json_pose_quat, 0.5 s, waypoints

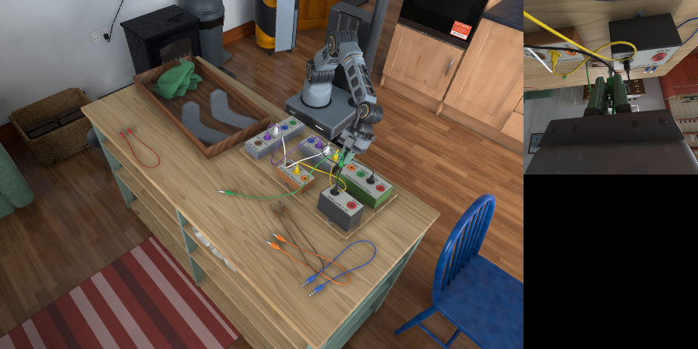R 465 424 204, 50 -2 -87, 2 100 -2, 13. Base. Camera 1367 851 1171, -49 -46 -74, -69 72 1
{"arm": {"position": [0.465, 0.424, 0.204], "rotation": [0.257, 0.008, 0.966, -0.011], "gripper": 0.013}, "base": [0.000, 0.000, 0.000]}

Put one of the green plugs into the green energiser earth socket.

{"arm": {"position": [0.382, 0.449, 0.190], "rotation": [0.271, -0.237, 0.929, 0.084], "gripper": 0.000}}
